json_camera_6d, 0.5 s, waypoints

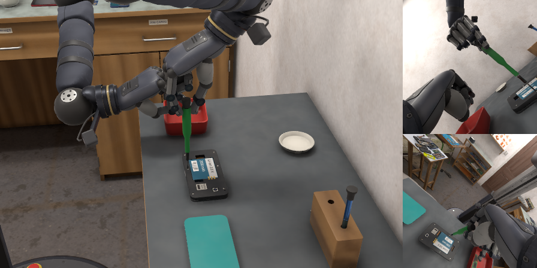R -24 -45 909, -2 82 58, -97 12 -21, 1, tips 15 37 124, 16 61 125, 7 45 63, -10 43 56, -22 42 51. L -26 -57 1036, 85 29 44, -51 69 52, 0, tips 21 -44 81, 17 -48 124, 6 -44 74, -10 -40 66, -23 -38 60. Base. Camera 1489, -1 -83 -56
{"right": {"position": [-0.024, -0.045, 0.909], "rotation": [0.242, 0.566, -0.788, -0.970, 0.123, -0.210], "gripper": 0.001, "thumb": [0.015, 0.037, 0.124], "index": [0.016, 0.061, 0.125], "middle": [0.007, 0.045, 0.063], "ring": [-0.010, 0.043, 0.056], "little": [-0.022, 0.042, 0.051]}, "left": {"position": [-0.026, -0.057, 1.036], "rotation": [0.145, 0.665, -0.732, -0.505, 0.686, 0.523], "gripper": 0.000, "thumb": [0.021, -0.044, 0.081], "index": [0.017, -0.048, 0.124], "middle": [0.006, -0.044, 0.074], "ring": [-0.010, -0.040, 0.066], "little": [-0.023, -0.038, 0.060]}, "base": [0.000, 0.000, 0.000]}

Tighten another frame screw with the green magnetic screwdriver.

{"right": {"position": [-0.024, -0.046, 0.908], "rotation": [0.241, 0.567, -0.788, -0.970, 0.122, -0.209], "gripper": 0.000, "thumb": [0.018, 0.056, 0.117], "index": [0.019, 0.044, 0.119], "middle": [0.007, 0.045, 0.063], "ring": [-0.010, 0.042, 0.056], "little": [-0.021, 0.041, 0.051]}, "left": {"position": [-0.026, -0.057, 1.036], "rotation": [0.145, 0.666, -0.732, -0.506, 0.686, 0.524], "gripper": 0.000, "thumb": [0.021, -0.044, 0.081], "index": [0.017, -0.048, 0.125], "middle": [0.006, -0.044, 0.075], "ring": [-0.010, -0.040, 0.066], "little": [-0.023, -0.038, 0.060]}, "base": [0.000, 0.000, 0.000]}
